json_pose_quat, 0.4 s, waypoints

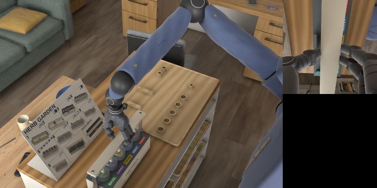R 715 136 214, -2 1 -100, -100 -2 2, 38, tips 0 -30 176, 15 31 178, -15 30 178. Base. Camera 131 930 1407, 37 -63 -68, -86 -51 0
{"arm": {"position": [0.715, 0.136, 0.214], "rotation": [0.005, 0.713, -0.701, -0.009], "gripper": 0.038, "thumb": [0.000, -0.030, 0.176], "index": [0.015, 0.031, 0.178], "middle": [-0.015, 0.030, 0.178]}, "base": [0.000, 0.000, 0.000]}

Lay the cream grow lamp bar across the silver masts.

{"arm": {"position": [0.715, 0.137, 0.207], "gripper": 0.023, "thumb": [0.000, -0.004, 0.166], "index": [0.015, 0.010, 0.171], "middle": [-0.015, 0.009, 0.171]}}
